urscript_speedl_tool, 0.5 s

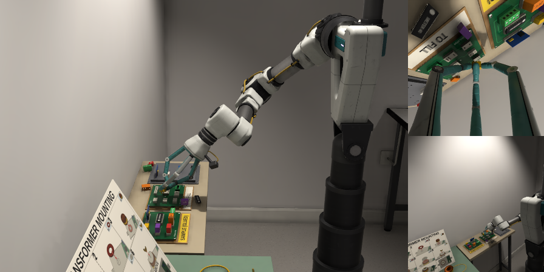R -133 672 1458, -67 74 -7, -66 -63 -42, 24, tips 0 -18 200, 17 11 200, 16 -9 181. Base. Camera 1537, 0 33 95, 100 0 0

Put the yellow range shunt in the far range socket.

speedl(in_tool([0.006, 0.022, 0.038, 0.09, -0.08, -0.83]), a=5)
rq_move(241)
set_thumb([0.000, 0.000, 0.000])
set_index([0.000, 0.000, 0.000])
set_middle([0.000, 0.000, 0.000])
set_base([0.000, 0.000, 0.000])
